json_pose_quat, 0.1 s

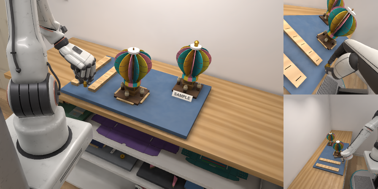R 472 77 951, 0 0 -100, 12 -99 0, 6, tips 21 46 176, 22 83 178, 10 64 89, -14 61 79, -31 59 72. Base. Camera -405 -441 1613, 78 21 -59, 30 -95 5
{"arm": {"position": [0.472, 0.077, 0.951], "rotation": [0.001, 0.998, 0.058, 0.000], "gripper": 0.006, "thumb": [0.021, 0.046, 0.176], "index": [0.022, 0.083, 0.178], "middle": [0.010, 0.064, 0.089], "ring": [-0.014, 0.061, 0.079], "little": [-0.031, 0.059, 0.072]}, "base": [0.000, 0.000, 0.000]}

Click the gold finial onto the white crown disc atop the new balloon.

{"arm": {"position": [0.486, 0.049, 0.994], "rotation": [0.006, 1.000, -0.007, -0.001], "gripper": 0.000, "thumb": [0.023, 0.062, 0.171], "index": [0.024, 0.069, 0.174], "middle": [0.009, 0.064, 0.089]}}
